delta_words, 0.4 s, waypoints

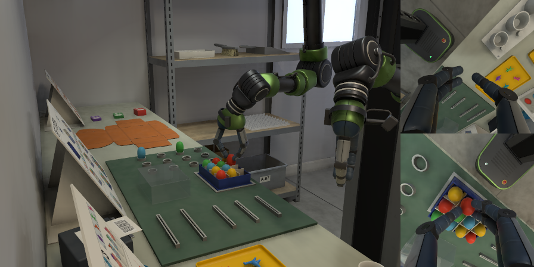R 92 387 1110, 0 100 0, 93 0 -37, 16, tips 0 -17 145, 12 16 147, -12 15 147. L 279 285 680, 0 100 0, -45 0 -89, 16, tips 0 17 146, 12 -16 146, -12 -16 146. Base. Camera 1266, 0 27 96, 100 2 0

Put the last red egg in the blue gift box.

R left 1 down 15 tipaway 0 close 14t500508497i500493498m500493498 L near 1 cw 1 close 1t500500500i500500500m500500500 B500500500
